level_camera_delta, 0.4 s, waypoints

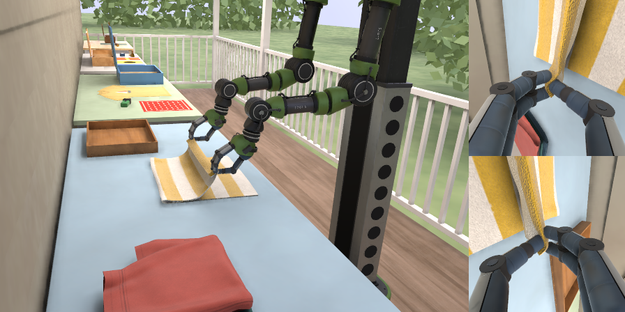R -149 493 1586, -75 61 -24, -59 -79 -18, 0, tips 0 -10 144, 12 3 146, -12 3 146. L -40 493 1243, -75 61 -24, 59 79 18, 0, tips 0 10 144, 12 -3 146, -12 -1 145. Base. Camera 598, 1 34 94, 100 -4 0

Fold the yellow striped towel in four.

R537534512499500503500t500532479i500475485m500475484 L536534511499500503500t500470481i500524485m500524485 B500500500
